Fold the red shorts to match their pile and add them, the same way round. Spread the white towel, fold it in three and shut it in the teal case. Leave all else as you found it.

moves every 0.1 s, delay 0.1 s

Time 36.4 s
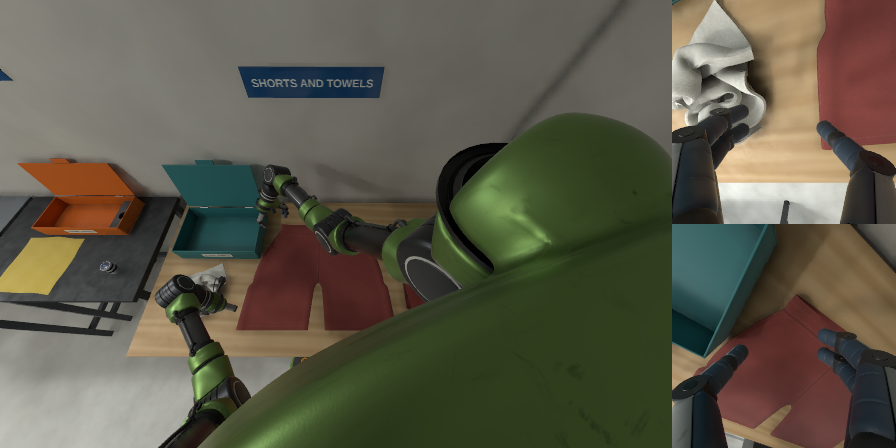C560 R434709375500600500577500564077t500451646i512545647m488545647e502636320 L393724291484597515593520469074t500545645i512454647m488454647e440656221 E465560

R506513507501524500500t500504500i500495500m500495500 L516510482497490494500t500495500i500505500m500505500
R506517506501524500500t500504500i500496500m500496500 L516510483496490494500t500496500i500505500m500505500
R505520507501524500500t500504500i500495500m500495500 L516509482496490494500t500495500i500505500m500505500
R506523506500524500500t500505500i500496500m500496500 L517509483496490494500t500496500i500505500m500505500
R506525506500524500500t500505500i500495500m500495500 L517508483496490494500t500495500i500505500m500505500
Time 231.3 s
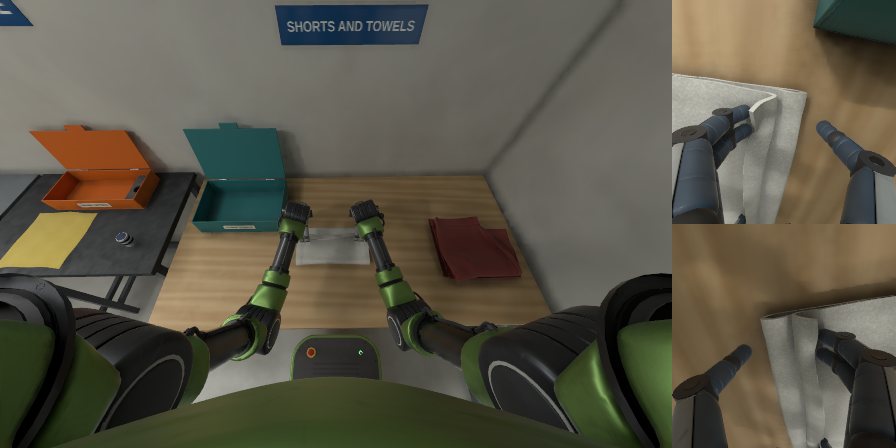C558 R524706370501600500495500400072t500455646i512544647m488544647e548654270 L467706369500600500491500600071t500545645i512457646m488457647e450655267 E500558

R494497519 L506497519
R495496519 L505496519
R496496519i500499500 L504495519t500499500i500501500m500501500
R497495518t500504500i500497500m500497500 L503495518
R498494517t500503500 L501494518t500497500i500502500m500502500
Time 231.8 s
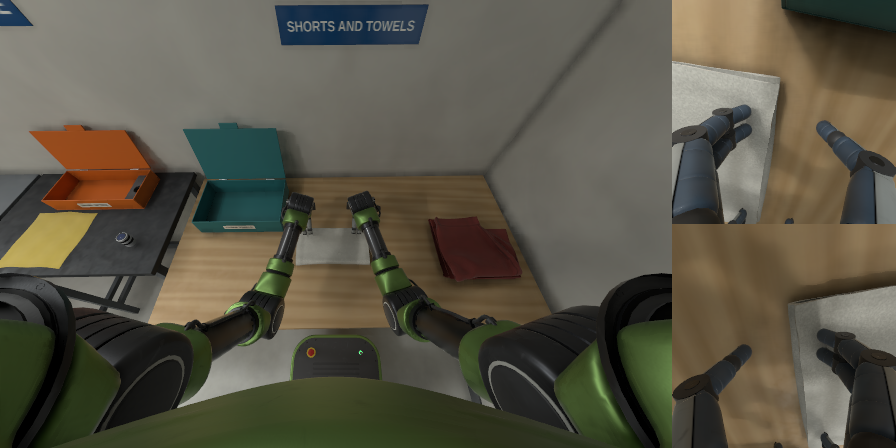C559 R522705379501600500495500400071t500455646i512544647m488544647e545651277 L470705378500600500491500600071t500545645i512457646m488457647e452652275 E500558

R499491514t500507500i500495500m500495500 L500492514t500495500i500504500m500504500
R500489510t500502500i500497500m500497500 L500489510t500497500m500503500
R500486501t500505500i500496500m500496500 L500486501t500494500i500505500m500505500
R500485492t500510498i500492499m500492499 L500485492t500487498i500510499m500510499
R500487482t500502500i500498500m500498500 L500486482t500497500i500503500m500503500
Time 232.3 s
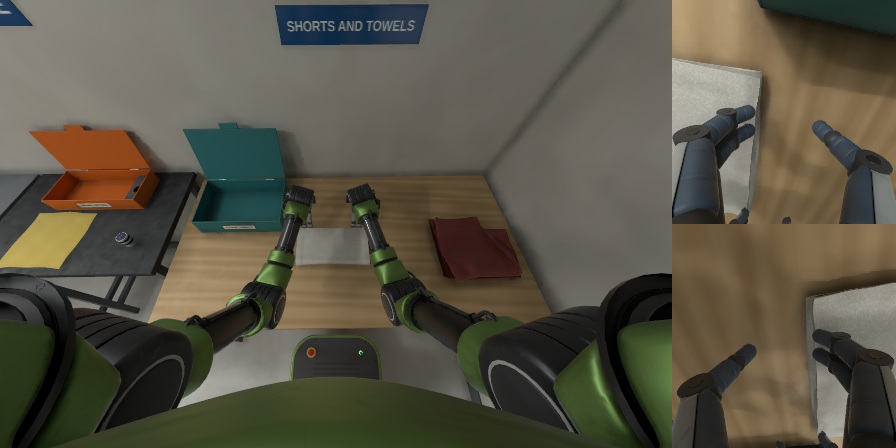C559 R522702384500600500495500400061t500461646i512539647m488539647e544649282 L470702383500600500491500600063t500540645i512461646m488460647e453650280 E500558

R500489475t500507499i500494499m500494499 L501489475t500492499i500507499m500507499
R501494471t500497500i500501500m500501500 L501494471t500504501i500498501m500498501
R501498471t500497500 L501498471
R501502476 L500502476
R501504482 L500504482m500499500
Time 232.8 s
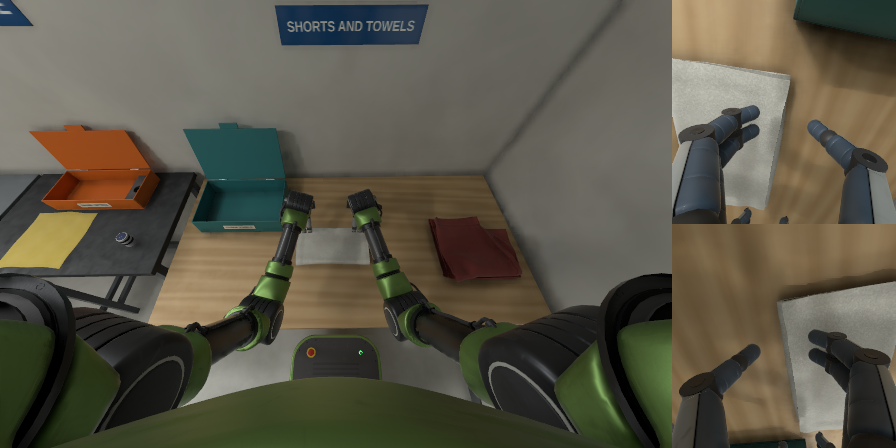C558 R522699374500600501495501400054t500464645i512535646m488535646e546652275 L470699373500600501491499600054t500536645i512465647m488465647e452653273 E500558

R500503489 L500503489
R500502494
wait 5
R500499498
hold
hold
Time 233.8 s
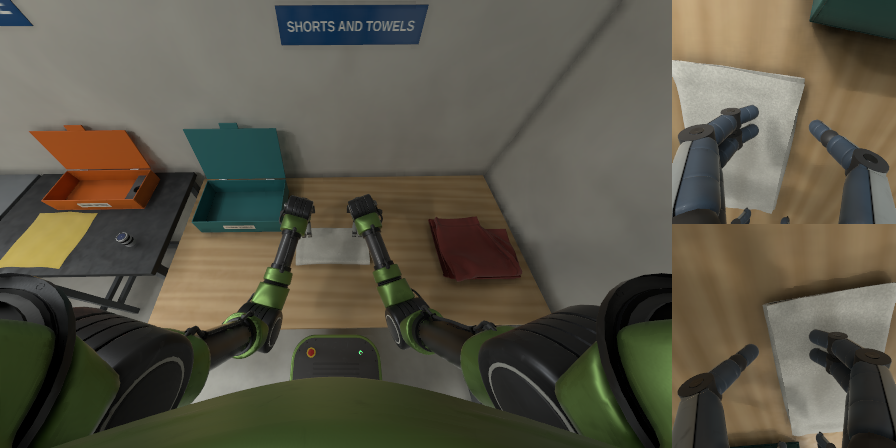C558 R522700370500600500495500400055t500463645i512535646m488536646e547654271 L470700370500600500491500600055t500537645i512464647m488464647e451654268 E500558

R500499499
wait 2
R500504500496500501500t500502500i500499500m500498500 L500504499496500500500t500499500i500501500m500501500
R500510500492500501500t500506500i500496500m500495500 L500510499492499499500
R500514501489501501500t500503500i500498500m500498500 L500514499489499499500t500495499i500504499m500504499
R500515501489501500500t500509499i500493499m500493499 L501515500489499499500t500497500i500503500m500503500
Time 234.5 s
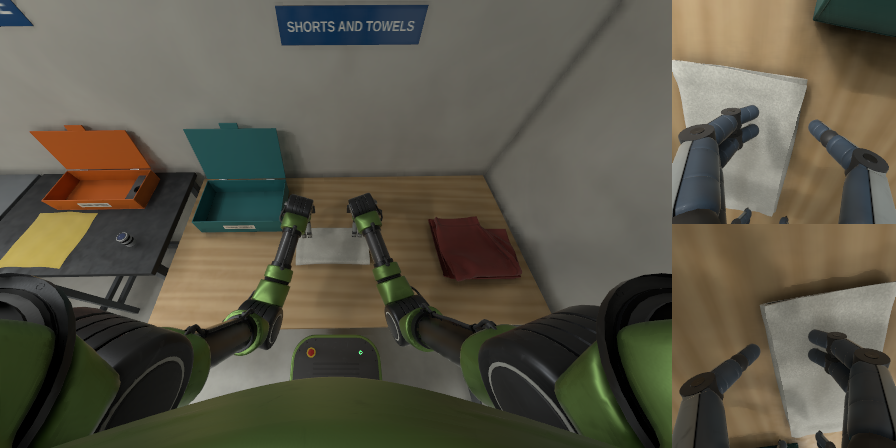C558 R522702370500600495495495400050t500466645i512534646m488533646e546653272 L470702370501600495491505599054t500536645i512465647m488465647e451654270 E500558

R500513501489501500500t500500501i500499500m500499500 L500513500489499499500t500494499i500505499m500505499
R501512500490501500500i500501500 L500512499490499499500t500499500i500501500m500501500
R501510500492501501500t500497501i500501501 L500510499492499499500
R500509499493501501500t500499500 L500509498493499499500t500500501i500500501m500500501
R500507499495500501500 L500507499t500501500
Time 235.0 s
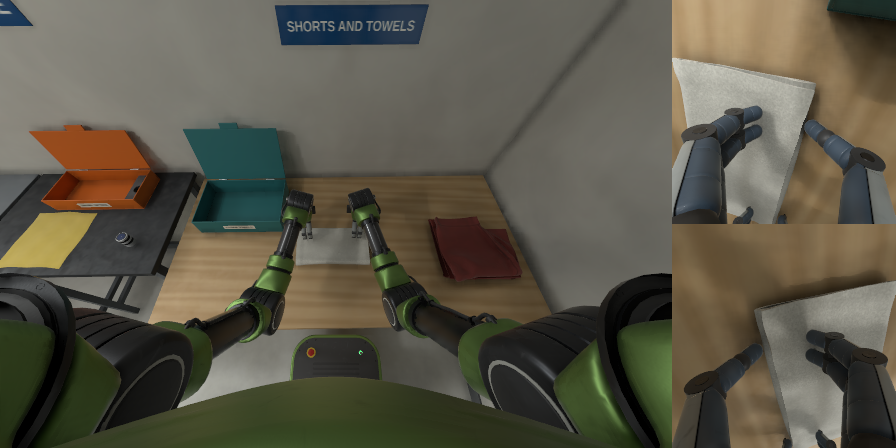C559 R522707370499598482494482402047t500467646i512532646m488531646e545650280 L470707369502598482490518598046t500532645i512468646m488469646e452651277 E500558

R500506499i500499500 L500506499497500500500i500501500
R500504499499500500500 L500505499
R500503499
Lt500501501
hold
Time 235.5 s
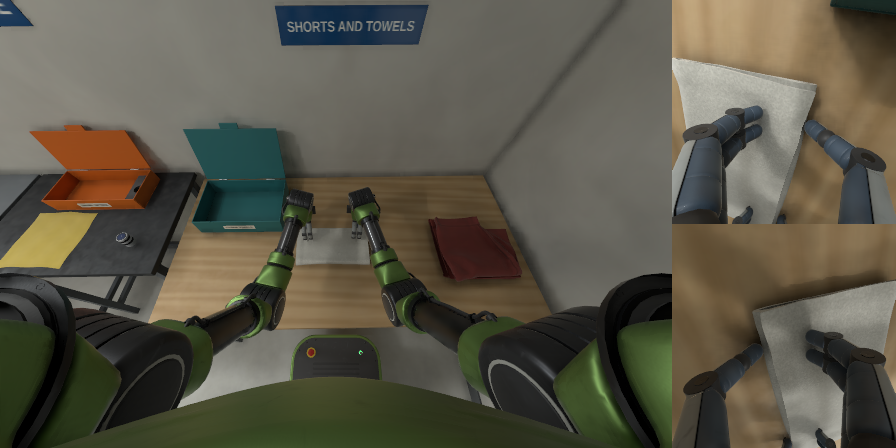C558 R522709371499598478493478403047t500468645i512532647m488532646e545649282 L470709370502598478490522597046t500532645i512469647m488469647e453650280 E500558

hold
R500502498497500500500t500503500i500497500m500498500 L501502498497500500500t500498500i500503499m500504499
R500501497495500500500t500511497i500491498m500491498 L501502497495500499500t500490498i500509498m500510498
R500501496495500500500t500522493i500483496m500483496 L501502496t500480494i500516496m500517495
R500501495t500530488i500476493m500476493 L500501495t500472489i500523493m500523492
R500498496t500523491i500480494m500480494 L500499496t500477491i500520494m500520494
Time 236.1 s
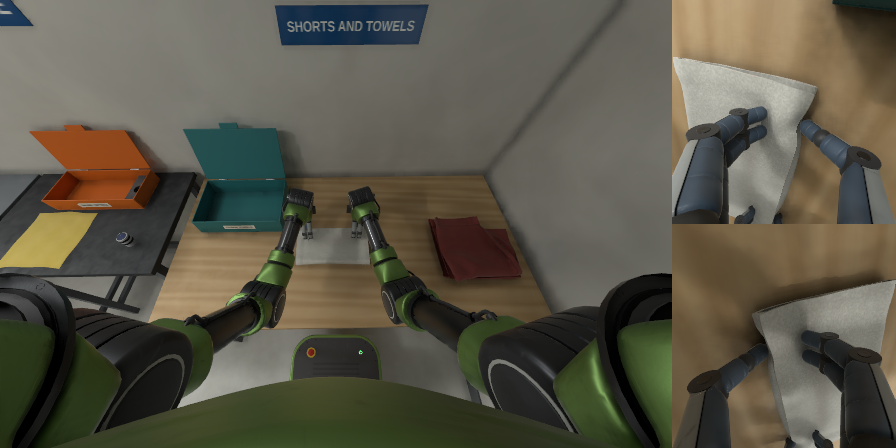C559 R522709370499597475493475404029t500478643i512524645m488524645e544648284 L471709369503597475490525596029t500523643i512476645m488477645e453650281 E500558

R500498495t500511497i500488497m500488497 L500498495t500489497i500511498m500511498
R500498496t500503502i500494500m500494500 Lt500499502i500505500m500504501
R500499496t500500502i500497500m500497500 L500499496t500501503i500503501m500502501
R500499496t500498503i500499501m500499501 L500499496t500503503i500500501m500500501
R500499496t500494503i500502501m500502501 Lt500506504i500497502m500496502
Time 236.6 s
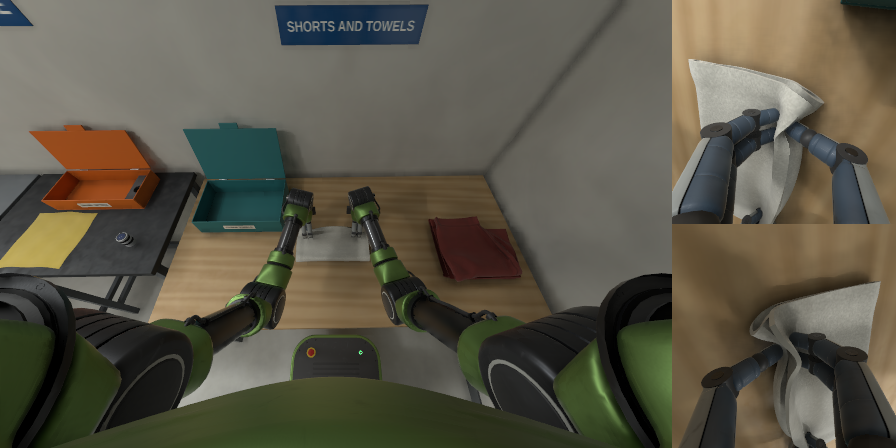C559 R522709369499596474493474404006t500490641i512514644m488514644e544649283 L471709368503597474490526596006t500510640i512487644m488488644e453650280 E500558

R500499496t500491504i500505502m500505502 L500500496t500509504i500495502m500494502
R500499496t500494503i500503502 L501500495t500506503i500496502m500496502
R500499496t500500501i500500501m500501501 Lt500501501i500500501m500500501
R500499496t500506498i500495499m500496499 L501500496t500496499i500504499m500504499
Rt500510496i500492497m500492498 Lt500494498i500506498m500506498
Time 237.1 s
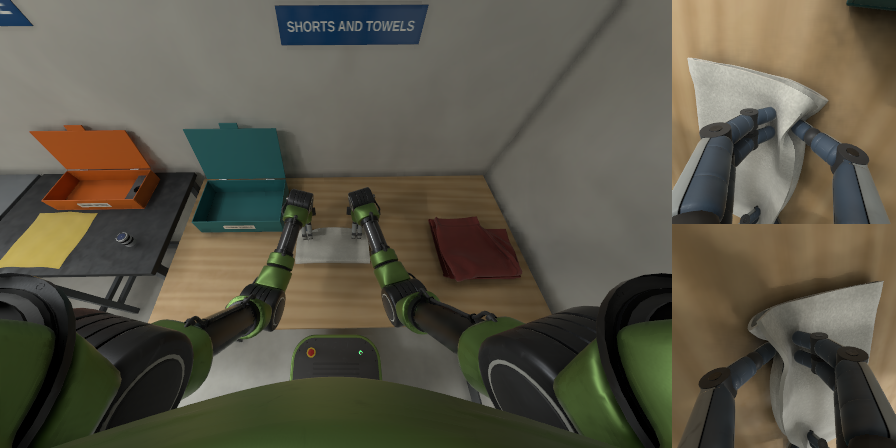C558 R522709368499596474493474404018t500483645i512517646m488518646e545649282 L471709367503597474490526596016t500516644i512483646m488484646e453651279 E500558

Rt500507498i500494498m500494499 L500500497t500496499i500504499m500504499
Rt500502500i500497500m500498500 Lt500499500i500502500m500502500
Rt500502500i500497500m500498500 Lt500499500i500502500
Rt500507497i500493498m500494498 Lt500494498i500506498m500505498
Rt500511495i500491496m500491497 Lt500488495i500511496m500510496
Rt500518491i500484493m500485494 Lt500480490i500517493m500517493
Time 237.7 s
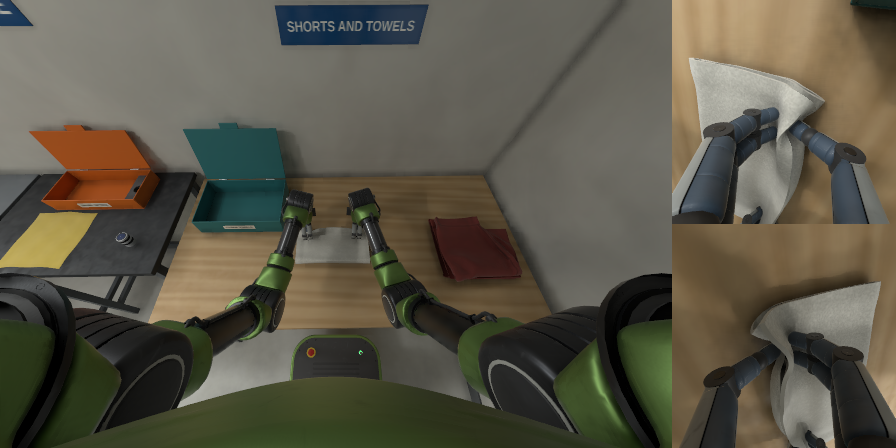C559 R522709367499596474493474404007t500489643i512513646m488514645e545649281 L471709366503597474490526596008t500512643i512487646m488487645e453651279 E500558

Rt500522488i500481491m500482492 Lt500478487i500520490m500519491
Rt500522487i500480491m500481491 Lt500478488i500520491
Rt500522487m500481491 Lm500518492
Rt500522487 Lt500479488
hold
Li500519491
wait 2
R500497499500500499500 L500496499500500502500
R500493498501500498500 L500493498501500503500
R500489498503500498500 L501489498503500502500
R500486497505500499500 L500486497505500501500
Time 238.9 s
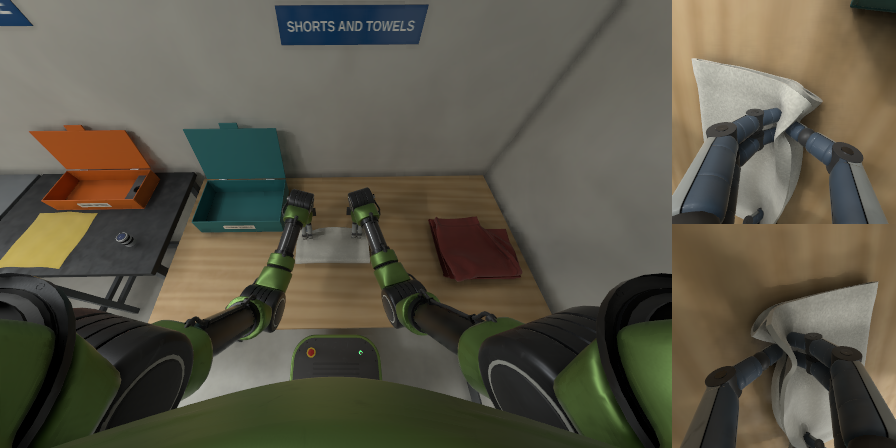C559 R522708367499596474493474404003t500491642i512511645m488512645e545649281 L471708366502597474489526596002t500509642i512489645m488490644e453651279 E500558

R500483496507500499500 L500483496506500501500
R500481495508500500500 L500481495508500501500
R500479495508500500500 L500479495509500500500
R500479494509500500500 L500479494509500500500
R500480494508500500500 L500479494508500500500
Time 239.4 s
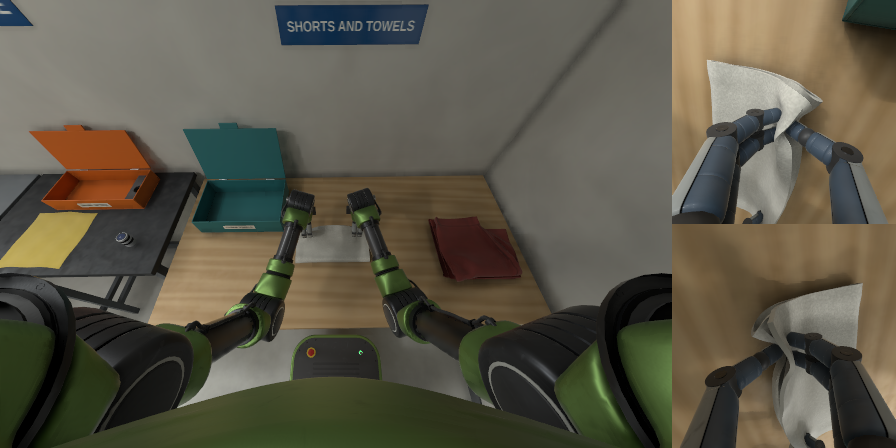C559 R521701366500598482493483402003t500491642i512511645m488511645e545652276 L471702365500598483489517598001t500509642i512490645m488491644e452653273 E500558

R500482494507500500500 L500481494507500500500
R500487495
L500493497
Ri500481491
hold
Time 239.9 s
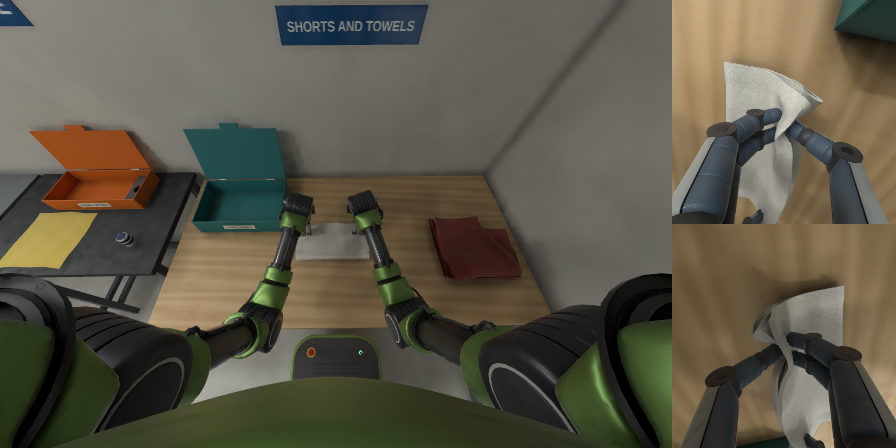C558 R521695365500600491493491401003t500491643i512511645m488511645e546653271 L471695363501600491489509599001t500509642i512490645m488491644e451654269 E500558

hold
R500494498501500500500 L500494497501500500500
R500489496502500500500 L500489496
R500484494 L500484494502499501500
R501480493502501500500 L500480493502499501500
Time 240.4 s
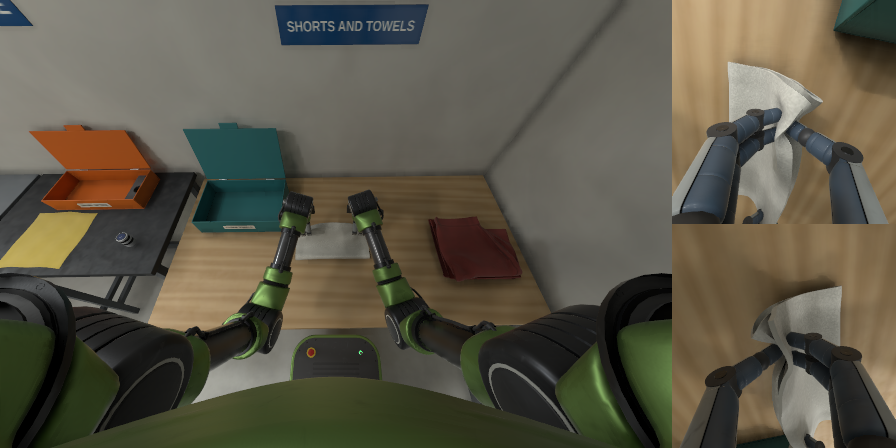C559 R521694364500600492493492401003t500491643i512511645m488511645e547654270 L471694363501600492489508599001t500509642i512490645m488491644e451654268 E500558

R501475494503501500500 L500476494503498500500
R500472495503501500500 L500472494503498500500
R500468496503501500500 L500468496503498500500
R499465498503501500500 L500465498503498500500
R499463501 L499463502503499500500
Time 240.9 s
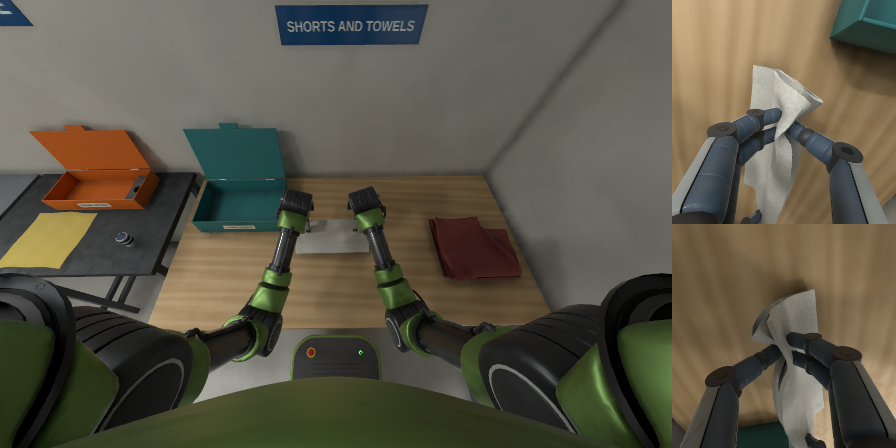C558 R522684362500600495492495400003t500491643i512511645m488511644e547654269 L471684361500600496487504599001t500509642i512490645m488491644e451655267 E500558

R498462504502500500500 L499462504
R498462507502500500500 L498462507502500501500
R497463509502500500500 L497463509502500501500
R496465511502500500500 L496465510502500500500
R496466512502500500500 L495466512502500500500
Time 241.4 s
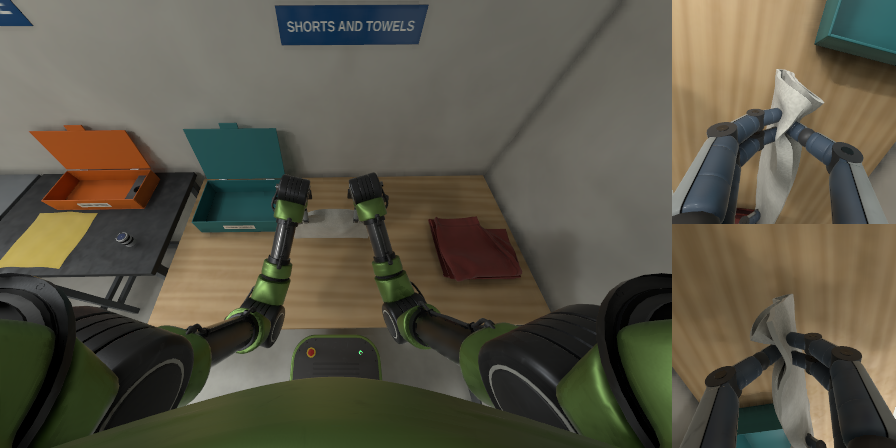C558 R521670364500600499492499400003t500491643i512511645m488511644e545652274 L470670363500600499486501599001t500509642i512490645m488491644e453653272 E500558

R495468514503500500500 L495468515502500500500m500518492
R494469517503500500500 L494469517503500500500
R494472519503500500500 L494472519
R494474520 L494474520503500500500
R494478519502500500500 L494478520i500519491
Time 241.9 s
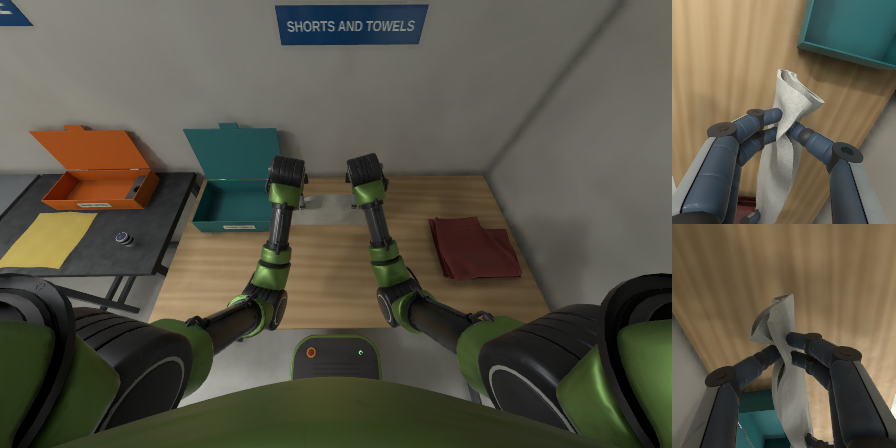C559 R519657371500600502492502400003t500491643i512510645m488511644e541648283 L468657370500600502486498599001t500509642i512490645m488491644e454650281 E500558

R494481518502500500500 L494480518
R495485516502500500500 L495484516502500500500
R496487513502500500500 L496487513t500478488
R498492508
R499495504 L499495504
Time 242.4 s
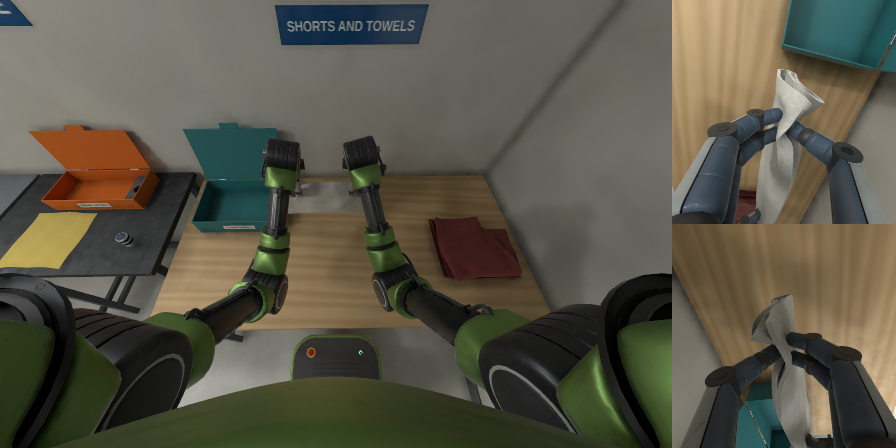C559 R516650378500600504492504400003t500491643i512510645m488511644e539643291 L466650377500600505486496599001t500509642i512490645m488491644e454646289 E500558

Lm500518491
hold
L500499499
hold
hold
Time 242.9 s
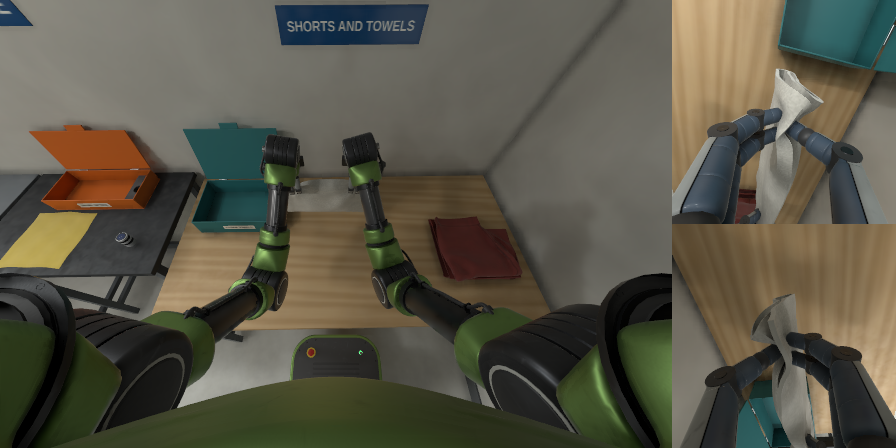C559 R516649380500600505492505400003t500491643i512510645m488511644e538643292 L466649378500600505486495599001t500509642i512490645m488491645e454645290 E500558

hold
hold
hold
hold
hold
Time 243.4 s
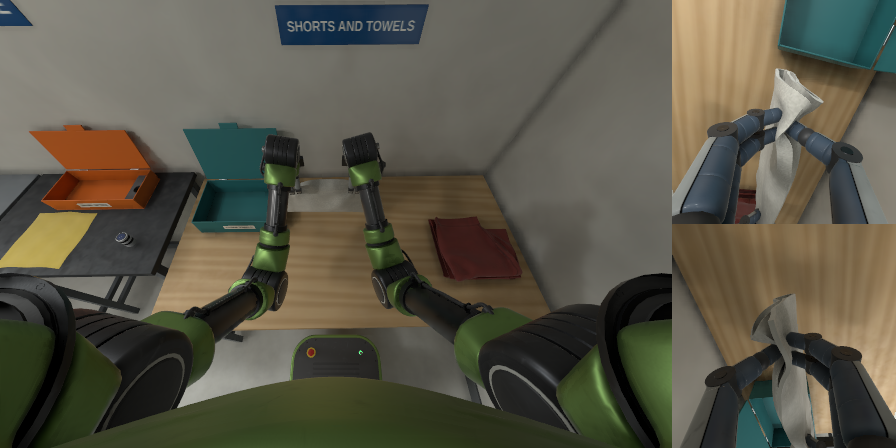C559 R516649380500600505492505400003t500491643i512510645m488511644e538643292 L466649378500600505486495599001t500509642i512490645m488491645e454645290 E500558

hold
B500502500
B500508500
B499518500
B498528500
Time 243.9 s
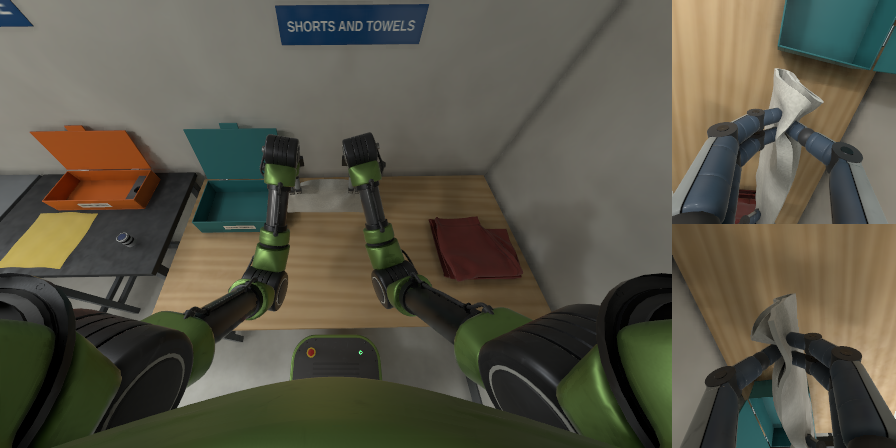C559 R516649380500600505492505400003t500491643i512510645m488511644e537643292 L465649378500600505486495599001t500509642i512490645m488491644e453645290 E500558

B498538500
B498546500
B497552500
R499499499 B497557500
B497562499
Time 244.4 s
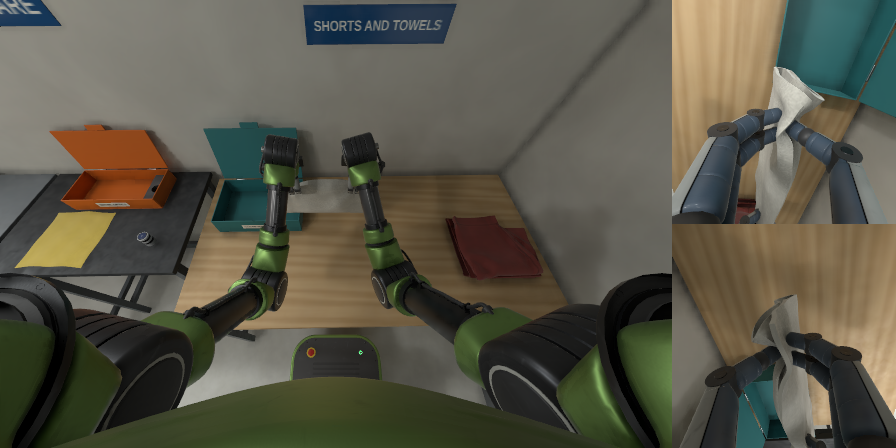C559 R516649380500600505492505400003t500491643i512510645m488511644e538643292 L465649378500600505486495599001t500509642i512490645m488491644e454645290 E500558

B497564499
B497564500
B497564500
B497562500
B497557500
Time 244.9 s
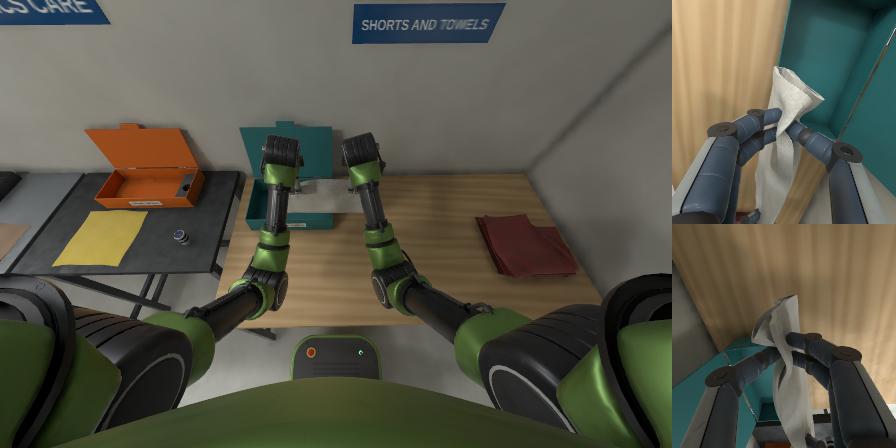C559 R516649380500600505492505400003t500491643i512510645m488511644e538643292 L466649378500600505486495599001t500509642i512490645m488491644e455645290 E500558

B497552500
B498545500
B498537500
B499528500
B499518500
